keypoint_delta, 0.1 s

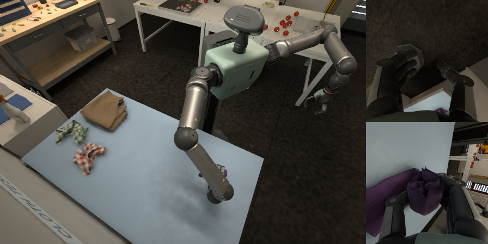R 204 977 388, 23 61 76, 18 -79 58, 13, tips 0 -18 143, 23 10 145, 0 13 146, -23 10 146. L 830 830 731, 0 100 0, 27 0 -96, 43, tips 0 31 145, 23 -30 146, 0 -30 147, -23 -30 147. Base. Camera 1824, 0 80 60, 100 0 0

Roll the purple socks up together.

R498502494504488511499507496t500504499i500498499m500495498r500498499 L500500500501500496499500505t500500500i500500500m500500499r500500499 B500500500
